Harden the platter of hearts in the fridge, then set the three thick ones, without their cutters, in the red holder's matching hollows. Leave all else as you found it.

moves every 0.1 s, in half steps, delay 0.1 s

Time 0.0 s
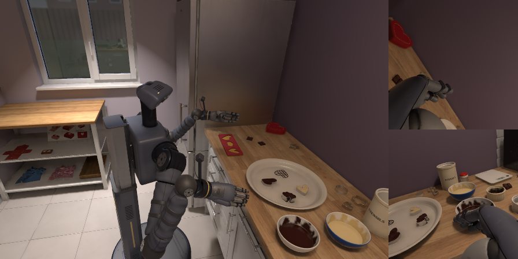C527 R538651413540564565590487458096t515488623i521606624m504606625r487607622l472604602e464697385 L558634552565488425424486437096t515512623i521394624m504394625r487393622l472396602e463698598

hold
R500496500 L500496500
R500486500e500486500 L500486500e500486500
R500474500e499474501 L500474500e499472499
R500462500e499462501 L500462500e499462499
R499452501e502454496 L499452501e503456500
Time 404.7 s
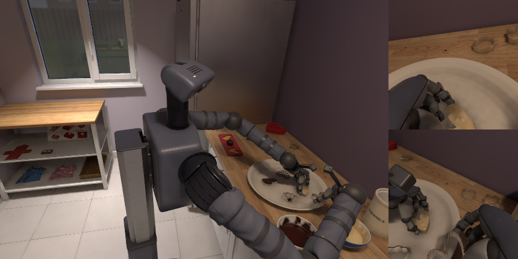C527 R636667423471585544583500556039t513509625i515582625m506545563r490543556l478542551e573650337 L641690461521595477426500432041t515493624i515418625m507456575r490460565l479461559e550616498

Lt501488500i501511499m500500497
Lt501487500i501512499m500500497r500500497
Lm500500497r500500497l501500497
Lt500488499m500500497
Lm500500497r500500497
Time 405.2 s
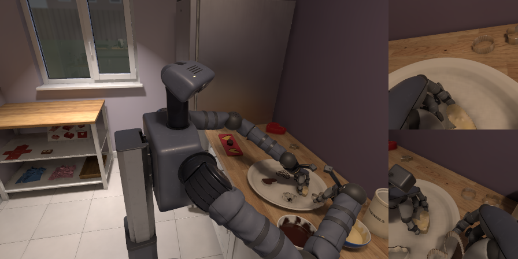C527 R636667423471585544583500556039t514509625i515582625m506545563r490543556l478542551e573650337 L641690461521595477426500432039t516492625i515420625m507456570r491460561l480461555e550616498

Lm500500497r500500497l500500498
L500490500
L500474500m500500497r499499498l500499498
L498452504500502500500
L494430508500504500500
L482432531500512500500m500499498r500499499l500499499e483448552
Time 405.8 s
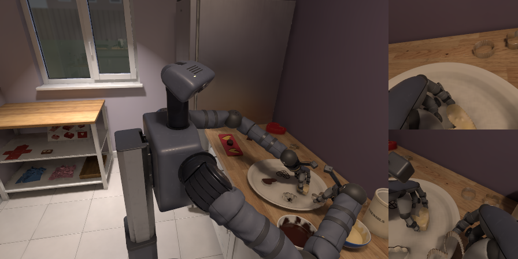C527 R636667423471585544583500556039t514509625i515582625m506545563r490543556l478542551e573650337 L641685461521595477426500433039t515492624i515420625m507456565r490460557l479460552e549613500

L462458561500524500500
R499498501 L449486588500534500500
L446496596500538500500r500498499l500499499
R500502511 L444502595500538500500e430488592
R502508523 L444502592500538500500e428484581
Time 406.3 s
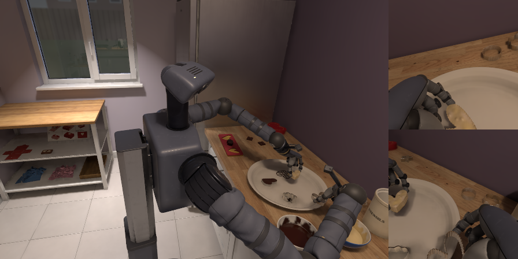C527 R636667423471585544583500556039t514509625i515582625m506545563r490543556l478542551e574650337 L631675478516595473413501451039t515492624i515420625m507455563r490459556l479459551e538605522

R508516543 L444500592499538501500e425486572
R510524568 L446502594499536501500e427494562
R514526587 L449500594500536500500e431500552
R515532596 L447502592500536500500
R516532598 L447500589500538500500
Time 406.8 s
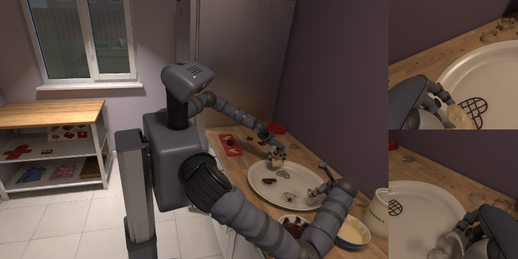C527 R638672437470585544583500556039t514509625i515582625m506545563r490543556l478542551e577652348 L616676502506595469402500483039t515492624i515420625m507455563r490457556l478458551e519602540

R515534596t505537492 L444502589501538501500
R514536581 L446502591500538500500
R509546553 L446502591500540500500
R504552524 L444502589500540500500e476524509
R501546507 L446500588500540500500
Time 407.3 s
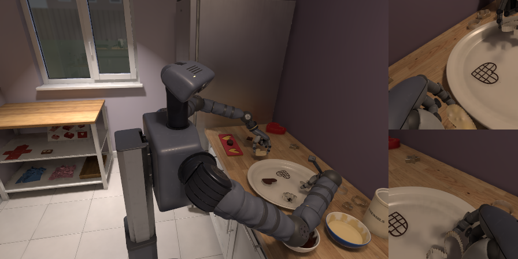C527 R642682459470585544583500556039t516509625i515582625m506545563r490543556l478542551e579651369 L601676527495595469401500516039t515492624i515420625m507455563r490457556l478458551e503613548

R501536499 L447502589500538500500
R500524497 L447506589501538501500
R500514500t501537492 L447510587501538501500
L452512582500534500500
L460510568500528500500
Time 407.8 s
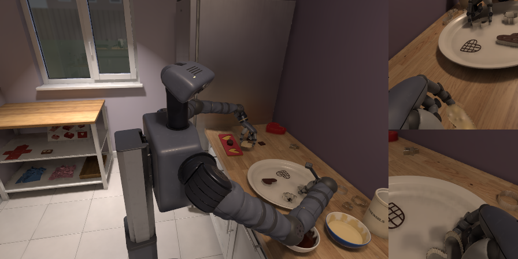C527 R642691460471585544583500556039t516509625i515582625m506545563r490543556l478542551e577654371 L586677551485595472413500549039t515492624i515420625m507455563r490457556l478458551e504618547

L471506547501522501500
R500500497 L481502526501514501500
L493500510
hold
L500500500503502500500
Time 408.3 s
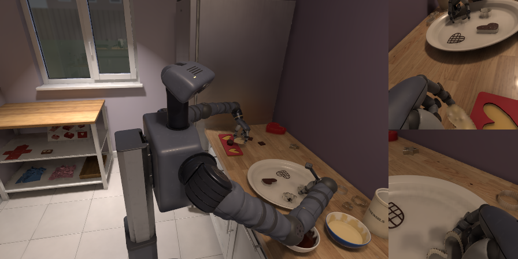C527 R642691460471585544583500556039t515509625i515582625m506545563r490543556l478542551e577654371 L579679563481595475422501562039t515492624i515420625m507455563r490457556l478458551e516620540

hold
L500500500501500501500
hold
hold
Rt501521497i502479497 L490504487
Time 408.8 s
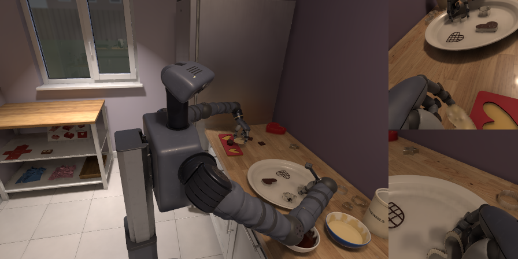C527 R642691460471585544583500556039t515509625i515582625m506545563r490543556l478542551e577654371 L579679563480595476422500563039t515492624i515420625m507455563r490457556l478458551e516620540

Rt500502500i500498500 L479508473e424490542
Rt500499500i500501500 L464512460500498500500
Rt500498500i500503500 L457516450499496499500
Rt500497500i500503500 L463522453
Rt500494500i500507500m500499502r500499502l500499501 L474524464
